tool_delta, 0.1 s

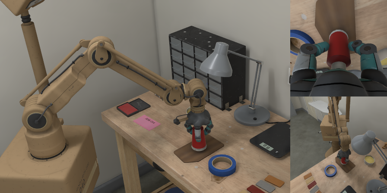R 116 1099 1518, 0 100 0, 17 0 99, 48, tips 0 -35 119, 32 18 119, -27 15 119. Camera 2067, -5 51 86, 99 11 0

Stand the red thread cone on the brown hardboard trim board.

R501500503500500500485t500507497i491495496m509495496
